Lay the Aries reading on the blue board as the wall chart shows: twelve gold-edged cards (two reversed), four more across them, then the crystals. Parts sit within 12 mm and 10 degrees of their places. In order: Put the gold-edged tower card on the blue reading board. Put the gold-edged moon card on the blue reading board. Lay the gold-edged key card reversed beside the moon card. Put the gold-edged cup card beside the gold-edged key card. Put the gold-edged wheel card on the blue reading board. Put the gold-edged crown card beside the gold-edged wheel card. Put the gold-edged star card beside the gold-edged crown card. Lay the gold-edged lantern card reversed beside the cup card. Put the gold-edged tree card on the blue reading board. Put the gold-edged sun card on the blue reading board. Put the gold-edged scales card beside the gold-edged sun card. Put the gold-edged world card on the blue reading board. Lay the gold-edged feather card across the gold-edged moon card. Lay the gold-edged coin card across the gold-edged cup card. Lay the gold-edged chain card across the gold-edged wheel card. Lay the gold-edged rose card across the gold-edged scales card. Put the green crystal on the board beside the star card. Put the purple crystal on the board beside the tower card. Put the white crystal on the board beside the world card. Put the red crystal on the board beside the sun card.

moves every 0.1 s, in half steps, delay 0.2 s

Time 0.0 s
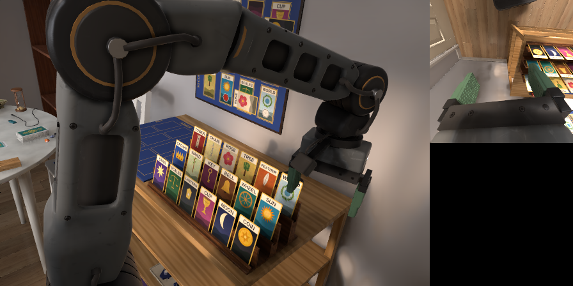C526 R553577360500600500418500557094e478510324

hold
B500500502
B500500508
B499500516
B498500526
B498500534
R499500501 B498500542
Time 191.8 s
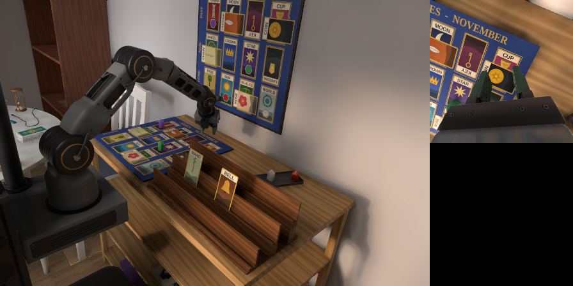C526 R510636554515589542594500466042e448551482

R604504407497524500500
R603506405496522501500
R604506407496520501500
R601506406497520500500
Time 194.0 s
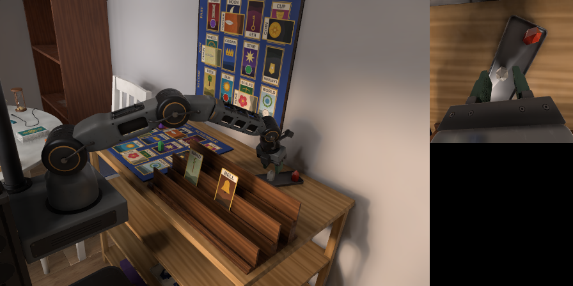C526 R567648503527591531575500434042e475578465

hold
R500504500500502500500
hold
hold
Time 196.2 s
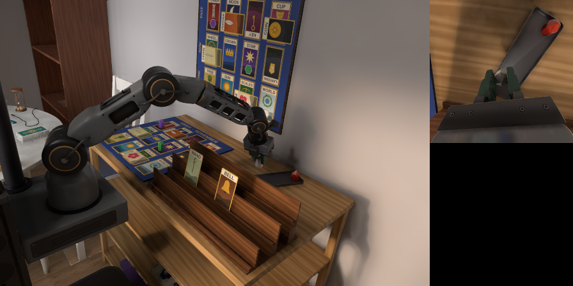C526 R547635504520591536588499452023e463555463

R372436507500436503500
R372436507500432503500
R373440509500430503500
R372446507499428501500
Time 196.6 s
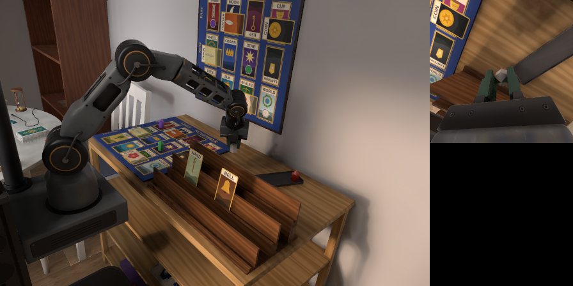C526 R521621506503591540600500494023e447540459

R371460506500428500500
R372478504501428501500
R374502506500430503500
R378524505499432501500
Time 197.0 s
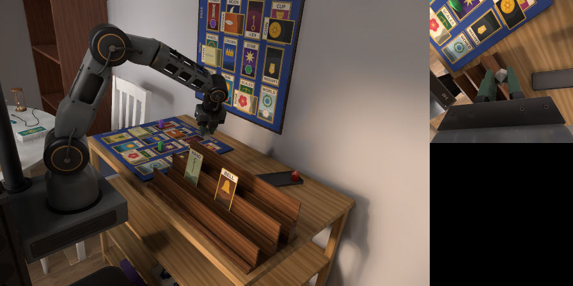C526 R495613507483592537590499543023e433532457

R381550505499436501500
R387572502500442503500
R392586503500450503500
R397588501500456500500
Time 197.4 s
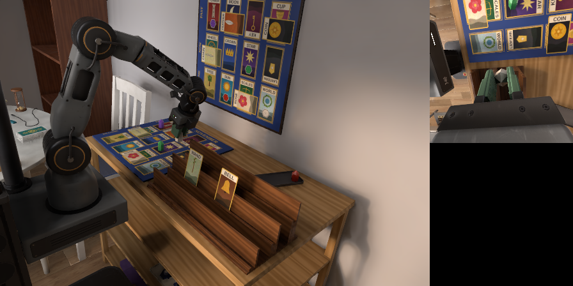C526 R470622508468592525563500578023e426530457

R405584502500464500500
R419578503500472500500
R440572502500480500500
R457562500500488500500
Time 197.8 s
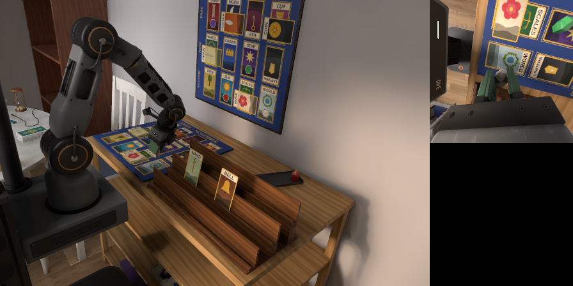C526 R451640508463591515540501592023e426531463

R476548500500494500500
R486532499500496500500
R494516500
hold
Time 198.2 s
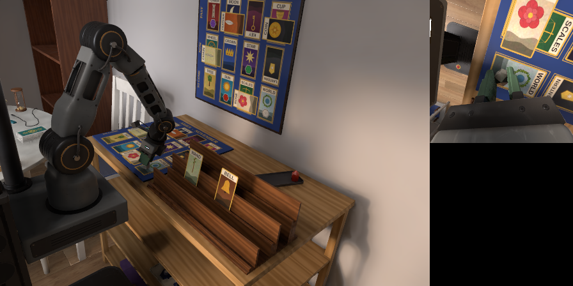C526 R444650508462592513533501594023e429534468

R500502500
hold
R500500500
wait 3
R500500500500500500519
hold
hold
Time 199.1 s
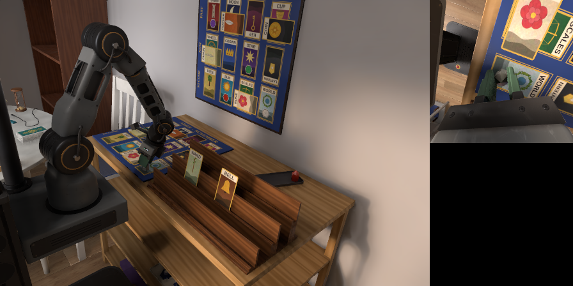C526 R444651508462592513533501594023e429534469

hold
hold
hold
hold
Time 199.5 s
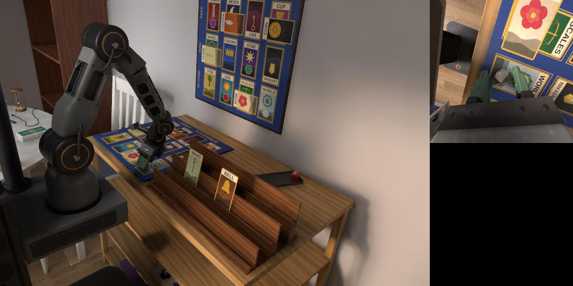C526 R444651508462592513533501594042e429534469

hold
R500480500
R503456500
R511432501501502501500
R524420500501506501500
R548418500500514503500
